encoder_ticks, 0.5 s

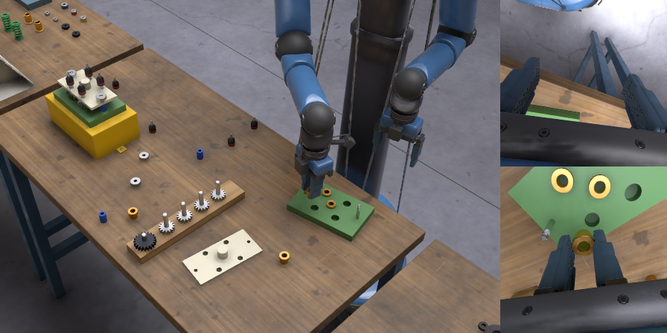R joints -40 19 81 0 -100 67, 443 87 81, 0 0 -100, 46 89 0, 24. L joints -1 -35 135 0 -100 1, 223 213 96, 0 0 -100, 0 100 0, 94. Torso joints 804. Base. Camera 1477 577 1215, -61 -40 -68, -55 84 0
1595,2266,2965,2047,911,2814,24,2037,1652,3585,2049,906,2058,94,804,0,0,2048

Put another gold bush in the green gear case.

1582,2285,2899,2052,958,2833,0,2039,1652,3585,2050,907,2057,94,804,0,0,2048
